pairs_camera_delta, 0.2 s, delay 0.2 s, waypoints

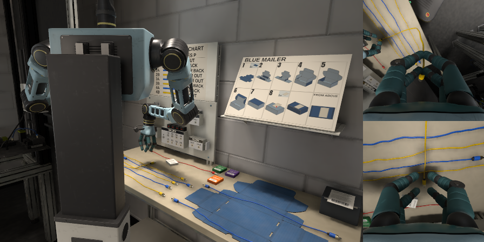R -194 154 1254, -10 98 14, -68 -17 71, 15, tips 19 -16 131, 19 15 131, -19 16 131, -19 -16 131. L -397 -7 1134, -2 98 21, -92 6 -38, 0, tips 19 5 131, 19 -5 132, -19 -9 130, -19 4 128. Base. Camera 520, 2 -98 -21

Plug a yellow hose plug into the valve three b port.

R: position x=-1 y=+59 z=+12 rotation rx=-0.3 ry=+0.4 rz=+0.0 grip=-1 thumb thumb_x=+0 thumb_y=+0 thumb_z=+0 index index_x=+0 index_y=+0 index_z=+0 middle middle_x=+0 middle_y=+0 middle_z=+0 ring ring_x=+0 ring_y=+0 ring_z=+0 | L: rotation rx=+0.1 ry=+0.3 rz=+0.0 grip=+1 thumb thumb_x=+0 thumb_y=-17 thumb_z=-9 index index_x=+0 index_y=+26 index_z=-16 middle middle_x=+0 middle_y=+20 middle_z=-11 ring ring_x=+0 ring_y=-16 ring_z=-9 | base forward=+0 left=+0 turn_left=+0.0
